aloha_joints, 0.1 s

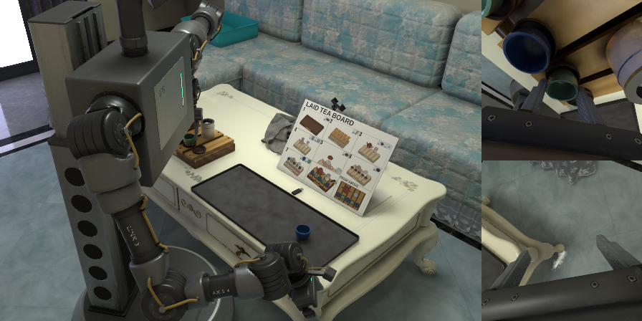R joints 19 16 -16 95 -61 -67 75, 558 -189 548, 47 14 -87, 13 -99 -9, 110. L joints 5 93 -121 96 28 18 6, -32 587 540, 5 -34 -94, 99 15 0, 48. Torso joints 545. Base. Camera 522 -1007 1505, -17 82 -54, 98 21 0
[0.089, 1.628, -2.106, 1.668, 0.487, 0.317, 0.109, 0.44, 0.330, 0.272, -0.286, 1.661, -1.060, -1.173, 1.303, 1.00, 0.545, 0.000, 0.000, 0.000]

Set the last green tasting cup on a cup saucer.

[0.089, 1.629, -2.105, 1.672, 0.485, 0.314, 0.107, 0.54, 0.330, 0.272, -0.286, 1.662, -1.061, -1.173, 1.304, 1.00, 0.545, 0.000, 0.000, 0.000]
